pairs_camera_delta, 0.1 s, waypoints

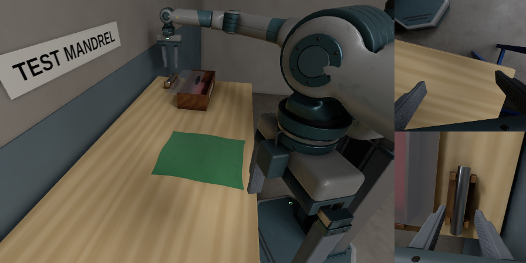R -155 -389 1239, -1 82 58, -98 -12 16, 53. L 120 142 334, 0 82 58, 20 57 -80, 128. Base. Camera 519, 0 -82 -58

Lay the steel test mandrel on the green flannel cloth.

R: position x=-1 y=+58 z=+39 rotation rx=+0.0 ry=-0.2 rz=-0.3 | L: position x=+0 y=+0 z=+0 rotation rx=+0.0 ry=+0.0 rz=+0.0 | base forward=+0 left=+0 turn_left=+0.0
